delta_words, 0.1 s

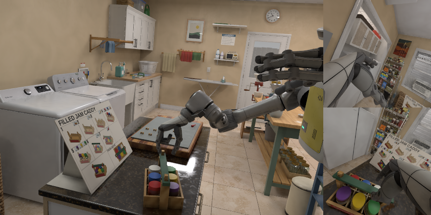R 54 377 871, -4 98 -21, -100 -4 0, 22, tips 14 24 134, 16 78 136, 7 47 80, -11 44 71. L 220 30 467, -76 34 56, 65 40 64, 104, tips 9 10 133, 25 -112 135, 6 -113 135, -11 -113 131. Base. Camera 1465, 2 23 97, 100 -9 0

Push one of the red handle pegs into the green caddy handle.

R right 16 up 6 away 54 tipaway 5 cw 3 tipleft 4 open 1t500500500i500500500m500501500r500500499 L away 1 tipaway 0 B500500500
